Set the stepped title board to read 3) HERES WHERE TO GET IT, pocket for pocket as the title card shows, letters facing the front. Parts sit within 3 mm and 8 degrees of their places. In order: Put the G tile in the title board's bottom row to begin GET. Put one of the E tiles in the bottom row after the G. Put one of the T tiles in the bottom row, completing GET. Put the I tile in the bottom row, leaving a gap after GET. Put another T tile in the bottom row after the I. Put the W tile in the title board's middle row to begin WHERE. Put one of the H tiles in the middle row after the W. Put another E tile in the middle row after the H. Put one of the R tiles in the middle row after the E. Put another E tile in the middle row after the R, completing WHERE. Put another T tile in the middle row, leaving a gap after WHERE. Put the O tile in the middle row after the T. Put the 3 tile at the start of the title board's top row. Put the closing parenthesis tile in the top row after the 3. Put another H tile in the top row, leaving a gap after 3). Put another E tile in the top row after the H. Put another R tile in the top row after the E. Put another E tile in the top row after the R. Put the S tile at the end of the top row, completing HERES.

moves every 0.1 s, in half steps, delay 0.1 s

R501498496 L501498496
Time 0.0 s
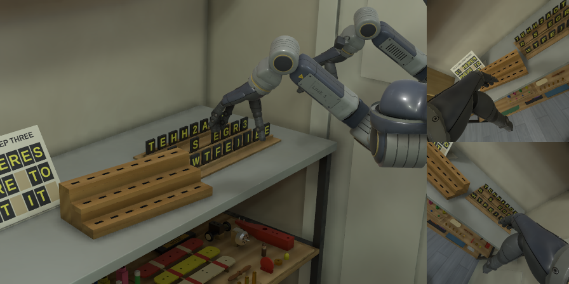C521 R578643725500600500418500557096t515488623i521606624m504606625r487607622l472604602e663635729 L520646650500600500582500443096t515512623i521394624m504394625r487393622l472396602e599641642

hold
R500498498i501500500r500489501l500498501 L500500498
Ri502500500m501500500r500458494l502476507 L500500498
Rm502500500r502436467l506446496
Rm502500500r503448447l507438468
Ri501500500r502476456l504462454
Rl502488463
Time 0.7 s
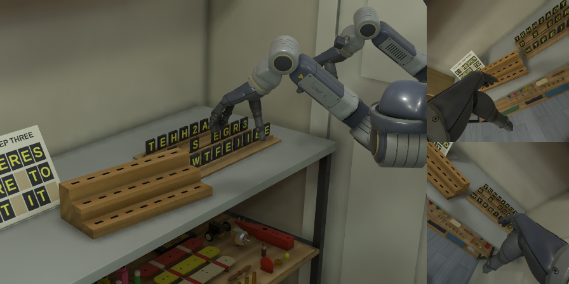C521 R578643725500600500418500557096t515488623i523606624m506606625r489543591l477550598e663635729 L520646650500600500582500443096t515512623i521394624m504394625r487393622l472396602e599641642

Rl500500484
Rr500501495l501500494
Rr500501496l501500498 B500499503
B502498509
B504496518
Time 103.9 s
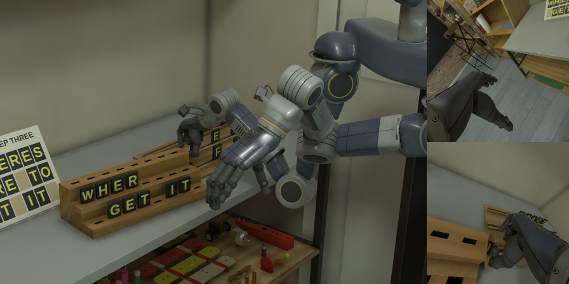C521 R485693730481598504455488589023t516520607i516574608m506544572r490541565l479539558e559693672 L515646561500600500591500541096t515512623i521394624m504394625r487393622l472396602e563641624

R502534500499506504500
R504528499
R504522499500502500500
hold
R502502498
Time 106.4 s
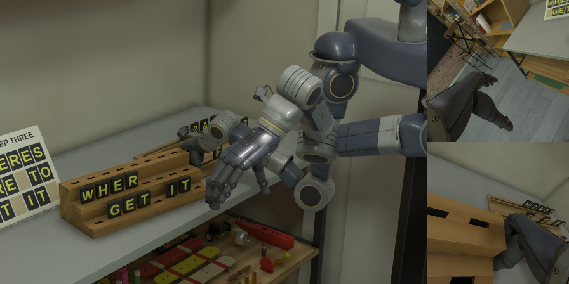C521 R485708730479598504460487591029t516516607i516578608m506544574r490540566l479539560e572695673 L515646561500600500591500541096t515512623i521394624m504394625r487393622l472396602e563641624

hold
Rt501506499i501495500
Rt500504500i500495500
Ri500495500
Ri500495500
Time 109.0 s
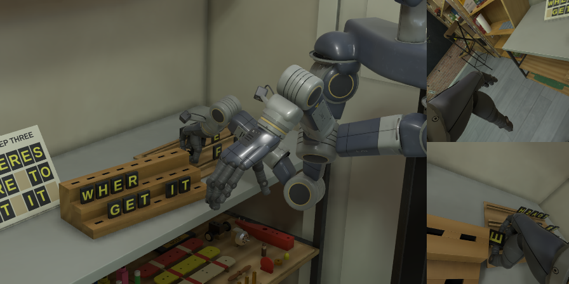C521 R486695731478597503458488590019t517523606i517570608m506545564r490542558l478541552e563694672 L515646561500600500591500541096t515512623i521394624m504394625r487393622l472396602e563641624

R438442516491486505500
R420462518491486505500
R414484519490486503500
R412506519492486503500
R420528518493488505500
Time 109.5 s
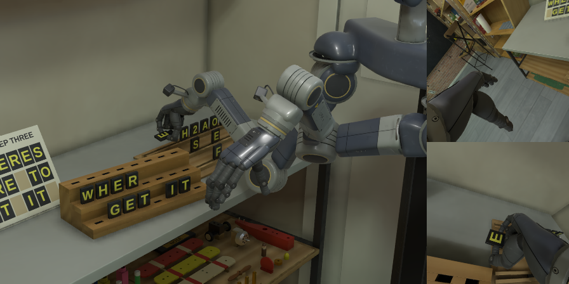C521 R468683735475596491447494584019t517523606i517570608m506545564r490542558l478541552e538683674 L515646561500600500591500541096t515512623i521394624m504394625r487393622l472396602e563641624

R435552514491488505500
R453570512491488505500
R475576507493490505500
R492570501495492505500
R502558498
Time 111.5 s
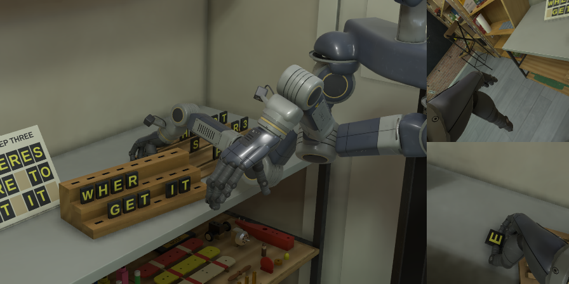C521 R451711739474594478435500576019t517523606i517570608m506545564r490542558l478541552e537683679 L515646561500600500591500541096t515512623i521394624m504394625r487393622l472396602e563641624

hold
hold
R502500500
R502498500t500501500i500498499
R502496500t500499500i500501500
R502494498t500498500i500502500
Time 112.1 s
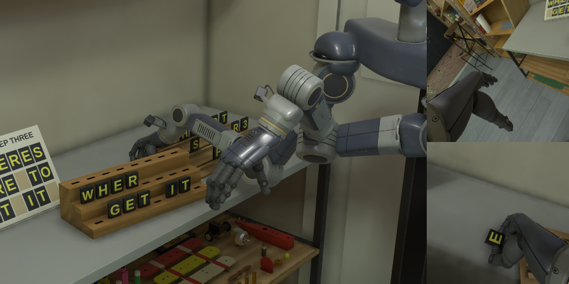C521 R451711739474594478435500576019t518523606i517570608m506545564r490542558l478541552e537683679 L515646561500600500591500541096t515512623i521394624m504394625r487393622l472396602e563641624

R502488498t500496500i500503500
R504482498502500500500t499495500i499504500
R502482498509500491500t499495501i499507500m500499504r500499503l501498502
R499486496518498480500m500499507r501497503l500499503
R498488496519498477500m500499507r500499506l500500504
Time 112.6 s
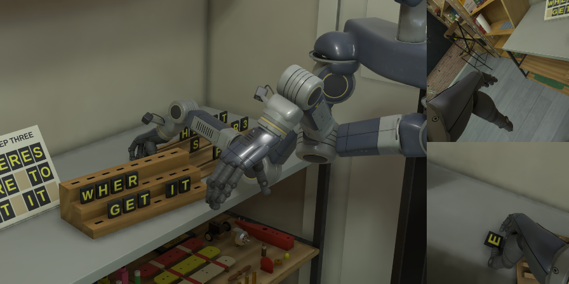C521 R451708739479596483435500576028t517517607i516576608m506544566r490541559l479540553e536682679 L515646561500600500591500541096t515512623i521394624m504394625r487393622l472396602e563641624

R498490496521498477500i500500499m500500505r500500504l500499503
R499490494521500475500m500500503r500501503l500500502
R497488494521500475500m500500502r500500502l500500502
R498490496521498477500t499500500r500500502l500500502
R499490496521498477500m500500501r500500502
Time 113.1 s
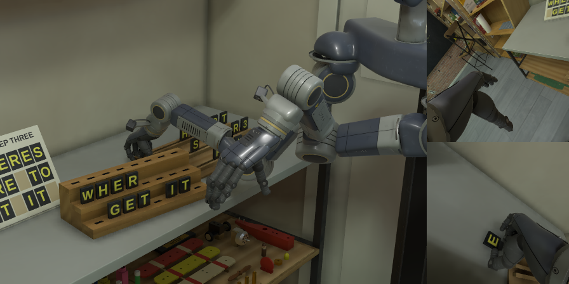C521 R450706739502600502434500575029t517516607i516577607m506543573r490540564l478540557e531678679 L515646561500600500591500541096t515512623i521394624m504394625r487393622l472396602e563641624

R499492496521500477500
R498490496521500477500l501500501
R498492496521498475500
R499492494521498475500l501499501
R499492494521498477500
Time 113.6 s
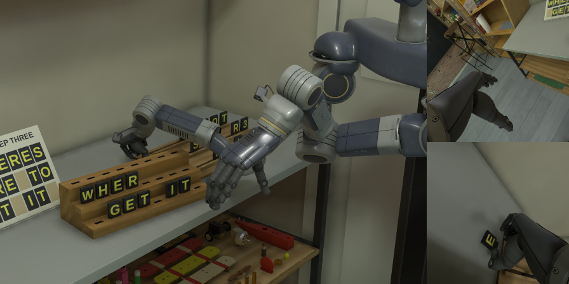C521 R450704739525594522434500575029t516516607i516577607m506543574r490540566l479540559e527674679 L515646561500600500591500541096t515512623i521394624m504394625r487393622l472396602e563641624

R499492494521498477500
R499494496521500477500
R499500496519500477500
R499508496516498482500
R499514496513498488500
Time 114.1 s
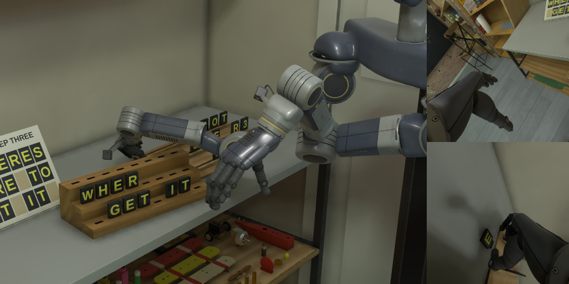C521 R450703738544581540433500574029t516516607i516577607m506543574r490540566l479539560e522669680 L515646561500600500591500541096t515512623i521394624m504394625r487393622l472396602e563641624

R502510498507500493500
hold
hold
hold
R504508501
R505518505500502502500
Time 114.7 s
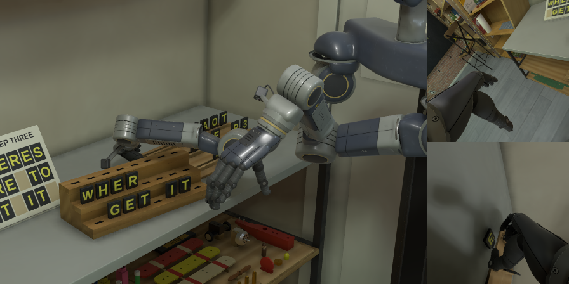C521 R450705738548576543433500574029t516516607i516577607m506543574r490540566l479539560e521668681 L515646561500600500591500541096t515512623i521394624m504394625r487393622l472396602e563641624

R504522503
R504518501500502502500
R504510499
hold
hold
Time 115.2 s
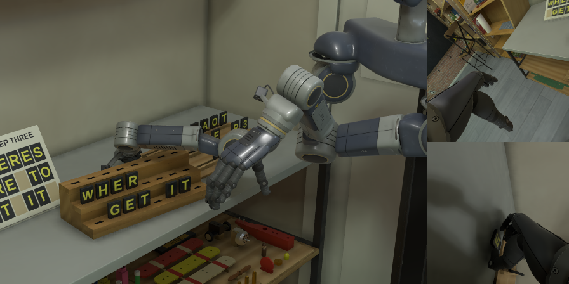C521 R450710739547577543434499575029t516516607i516577607m506543574r490540566l479539560e521668681 L515646561500600500591500541096t515512623i521394624m504394625r487393622l472396602e563641624

hold
R504498499
R504502499500502498500
R504504499
R502504500
R502506500
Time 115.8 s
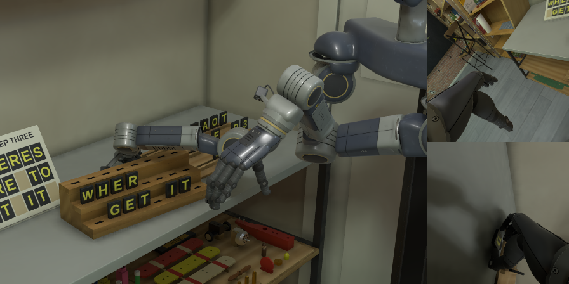C521 R450711739549577542434500575029t515516607i516577607m506543574r490540566l479539560e520667682 L515646561500600500591500541096t515512623i521394624m504394625r487393622l472396602e563641624

R504508499
R504498499t502499500
Ri500501501
Rt502499500
hold
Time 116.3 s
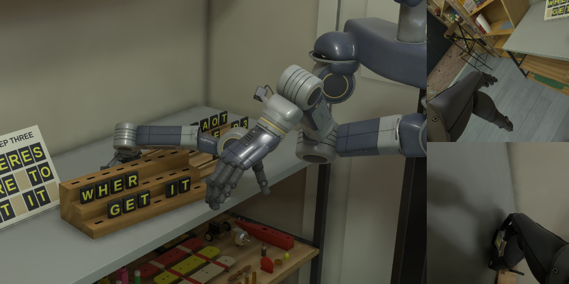C521 R450711739549577542434500575029t515516607i516578608m506543574r490540566l479539560e520667682 L515646561500600500591500541096t515512623i521394624m504394625r487393622l472396602e563641624

Rt502500500
hold
Rt501505500i500495500
hold
hold
Rt501504500i501495500
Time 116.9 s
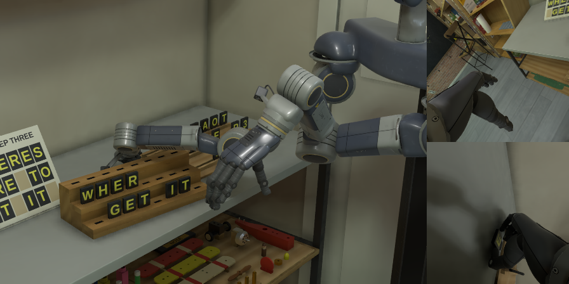C521 R451711739549577542434500575025t516519607i516575608m506543574r490540566l479539560e520667682 L515646561500600500591500541096t515512623i521394624m504394625r487393622l472396602e563641624

Ri501495500
Ri501495500
Ri501495500
R504500499t500499499i500498499l500500499
Rt500501499i500497498m500500497r500500497l500500498
R504498499l501500497
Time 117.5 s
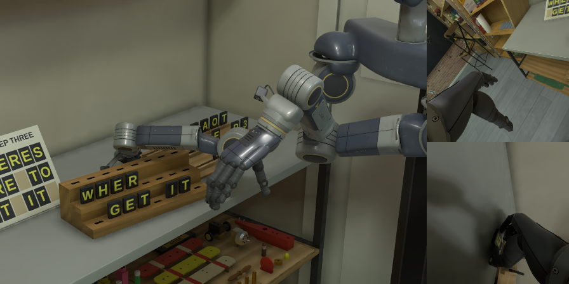C521 R450711739548577542434500575020t516521606i517570608m506543574r490540566l479539559e520667682 L515646561500600500591500541096t515512623i521394624m504394625r487393622l472396602e563641624

Rt501504499i501496499m500500497r500500497
R502498500m500500497r500500497l501501497
Rt500501500i500498500m500500497r500500497
Rm500500497r500501498l500501498
Ri500497500
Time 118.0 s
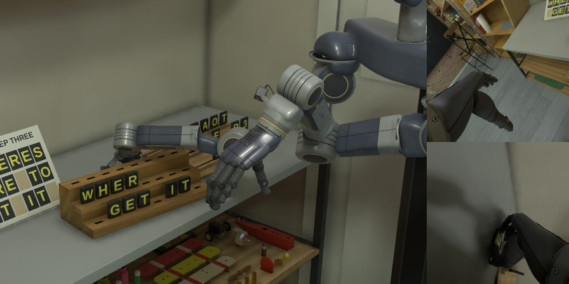C521 R450711739549577542434500575019t517523606i517570607m506543569r490540561l479540555e520667682 L515646561500600500591500541096t515512623i521394624m504394625r487393622l472396602e563641624

R504500499
hold
hold
Rt500502499
R504498499r500501499
Ri500496499m500501499r500501498l500501499
R504500499m500501498
Rt500501499i500497499m500500499
Rr499500500
Rm500500501r499500501l500499501
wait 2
R504492499t500502499i500496499m500500499r500500499l501500499
R504484499r500501498
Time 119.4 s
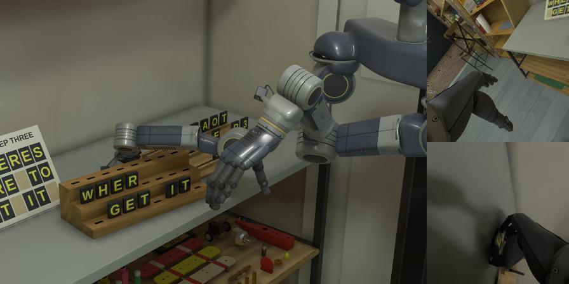C521 R451711739549577542434500575019t517523606i517570608m506544567r490541560l478540554e520668682 L515646561500600500591500541096t515512623i521394624m504394625r487393622l472396602e563641624

R502478500t500501499
R502476498t500501500i500497500r500501500
R502466498m500500501r500500501l500500501
R504460499498500502500m500500502
R504468501491502509500i501497499r500499501
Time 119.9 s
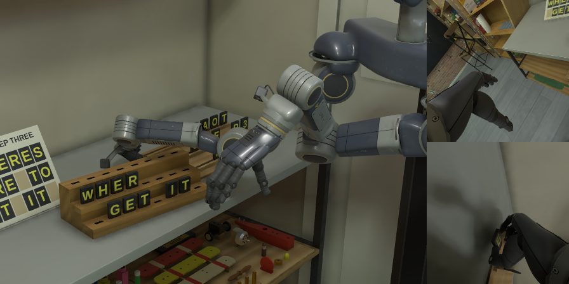C521 R450704739548577542434500575019t517523607i517570608m506544566r490542559l479540554e520667681 L515646561500600500591500541096t515512623i521394624m504394625r487393622l472396602e563641624

R506482501482502518500
R506488503479502525500
R506490503479502525500
R506488501479502525500
R506490501479502525500
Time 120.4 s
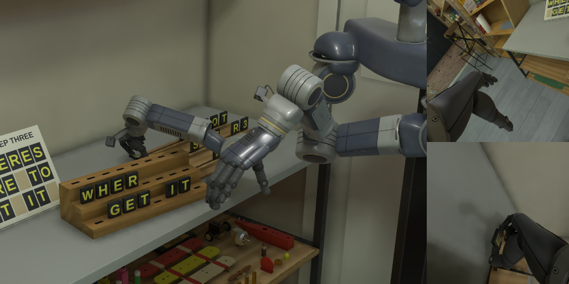C521 R451701739532591527436501576019t517523607i517570608m506544568r490541560l478540554e523671680 L515646561500600500591500541096t515512623i521394624m504394625r487393622l472396602e563641624

R506490503481502525500
R506490503481502525500
R506490501479502525500
R506490503479504525500
R506490503479502525500
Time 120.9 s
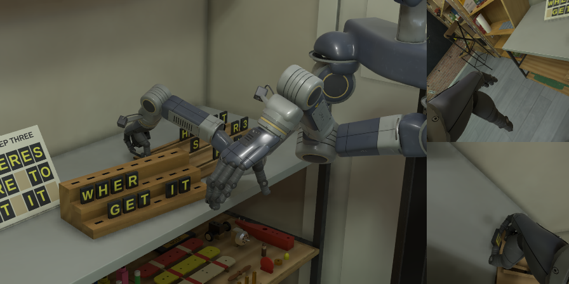C521 R451699739510599507437501578019t517523607i517570608m506544568r490541560l478540554e527674680 L515646561500600500591500541096t515512623i521394624m504394625r487393622l472396602e563641624

R506492503479502525500
R506492503481502525500
R506490501481502527500
R506492501479502527500
R506494501479502525500
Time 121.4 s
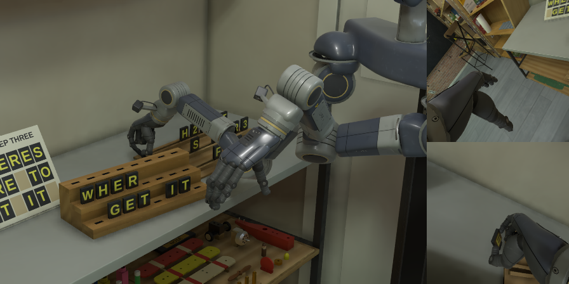C521 R451697739485598488438500579019t517523607i517570608m506544568r490541560l478540554e530677679 L515646561500600500591500541096t515512623i521394624m504394625r487393622l472396602e563641624

R506494501481502525500
R506492501481502527500
R506492501481502527500
R504496499481502525500
R504496499479502527500
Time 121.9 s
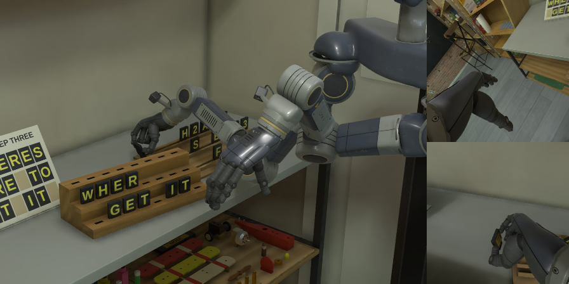C521 R451695739462588471440500580019t517523607i517570608m506544568r490541560l478540554e534680679 L515646561500600500591500541096t515512623i521394624m504394625r487393622l472396602e563641624

R504498498479502527500
R502500498481504527500
R502504498483502524500
R502510498484500520500
R504516499488502516500
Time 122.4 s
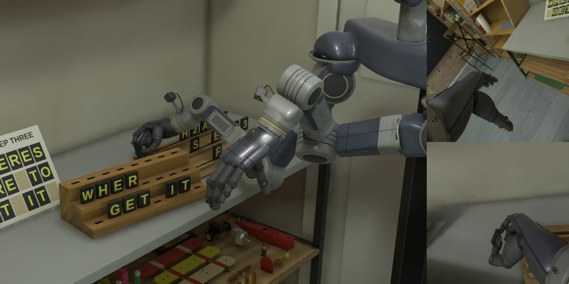C521 R450695738442570458441500581019t517523607i517570608m506544568r490541560l478540554e538684678 L515646561500600500591500541096t515512623i521394624m504394625r487393622l472396602e563641624

R504512499493502509500
hold
hold
hold
R502500500500500502500
R502504500501500506500
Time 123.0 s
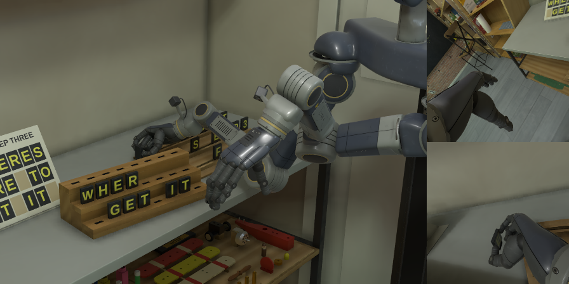C521 R450697738438564455442501581019t517523607i517570608m506544568r490541560l478540554e540685678 L515646561500600500591500541096t515512623i521394624m504394625r487393622l472396602e563641624

R502508502501500508500
R502510500499500506500
R504510499
R504510499
R502508500
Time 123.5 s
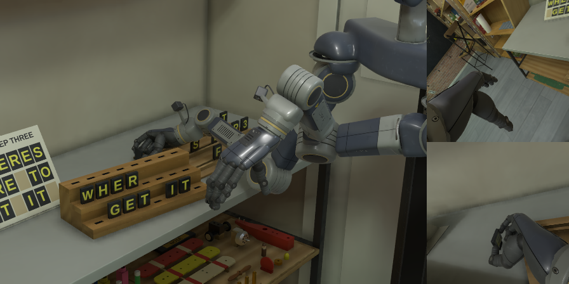C521 R450700738435561455442498581019t517523607i517570608m506544568r490541560l478540554e542686678 L515646561500600500591500541096t515512623i521394624m504394625r487393622l472396602e563641624

R502506500
R502508498
R502508498
R502508498
hold
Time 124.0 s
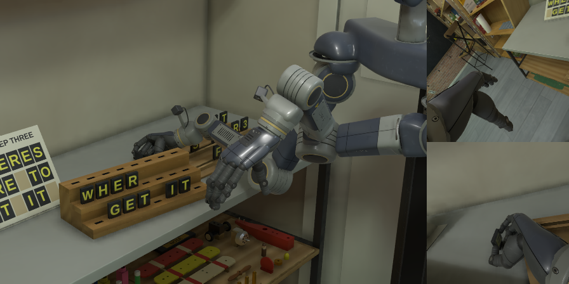C521 R450703738435561455442498581019t517523607i517570608m506544568r490541560l478540554e543686678 L515646561500600500591500541096t515512623i521394624m504394625r487393622l472396602e563641624

R504500499
hold
hold
R502498500
Rt500500499i500498499
Rt499500500i500499500
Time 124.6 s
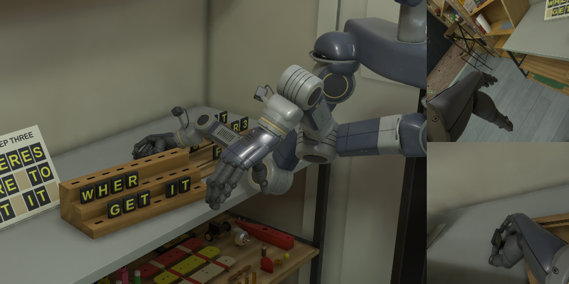C521 R450704738435561455442498581019t517523607i517570608m506544568r490541560l478540554e543687678 L515646561500600500591500541096t515512623i521394624m504394625r487393622l472396602e563641624

Rt500498500i500502500
Rt500497500i500503500
Rt499496500i500504500
Rt499494501i499507500m500500502r500500502l500500501
Rt499496500m500499504r500499503l500500502
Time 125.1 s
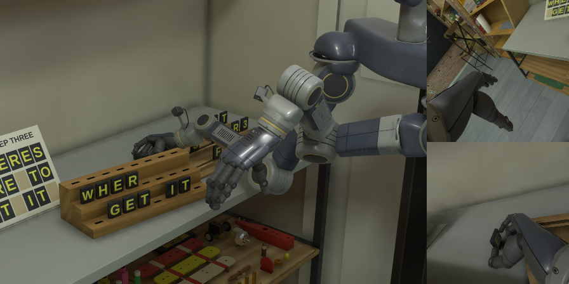C521 R450704738435561455442498581025t516519607i517573608m506544568r490541560l478540554e543686678 L515646561500600500591500541096t515512623i521394624m504394625r487393622l472396602e563641624

Rt500498500m500499505r500499504l500500503
Rm500500504r500499503l500500502
Rr500500502l500500502
Rr500500502
Rm500500501
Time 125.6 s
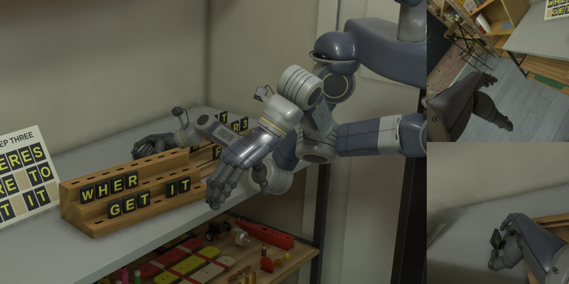C521 R450704738435561455442498581030t516516607i516578608m506544573r490540564l478540558e543686678 L515646561500600500591500541096t515512623i521394624m504394625r487393622l472396602e563641624

Rl501500501
R502494500
R502490500l501499501
R502484498
R502476498
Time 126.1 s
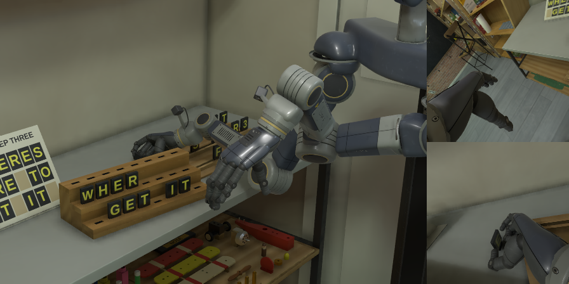C521 R450703739435561455442498582030t516516607i516578608m506544574r490540566l479540559e543686678 L515646561500600500591500541096t515512623i521394624m504394625r487393622l472396602e563641624

R502468498e485492496
R502468500504494498500
R500476500507482493500
R500484502511474491500
R500486502513472488500
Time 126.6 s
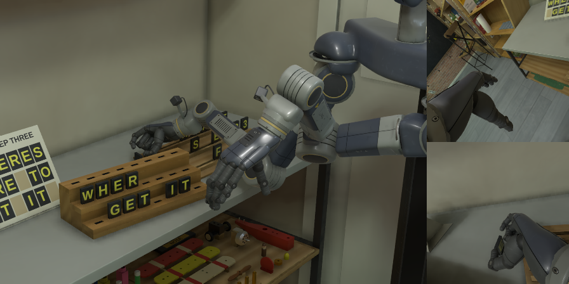C521 R450696738441565452435498576030t516516607i516578608m506544574r490540566l479539559e539684679 L515646561500600500591500541096t515512623i521394624m504394625r487393622l472396602e563641624

R500486500513474488500
R498484498513474490500
R500484498513472492500
R500484500513472492500
R500486500513474492500
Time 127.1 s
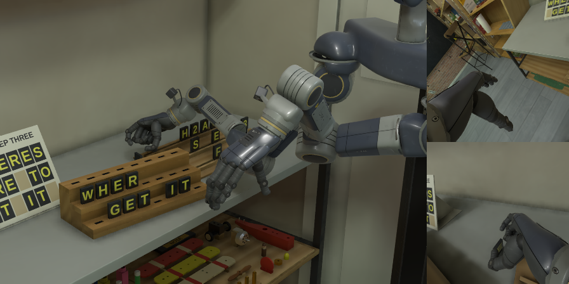C521 R450693738462576448417496556030t516516607i516578608m506544574r490540566l479539559e532678688 L515646561500600500591500541096t515512623i521394624m504394625r487393622l472396602e563641624

R500486500515474494500
R500484498515474494500
R500484498515474494500
R500484498516472496500
R500486498516472498500
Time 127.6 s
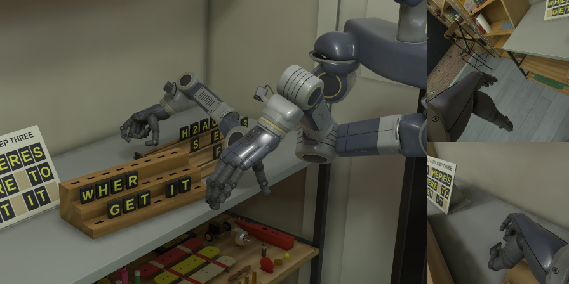C521 R450690738480586452405496532030t516516607i516578608m506544574r490540566l479539559e528672696 L515646561500600500591500541096t515512623i521394624m504394625r487393622l472396602e563641624

R500486498516474498500
R502486498516474498500
R501486496516472500500
R501486496516474500500
R502484498516474502500
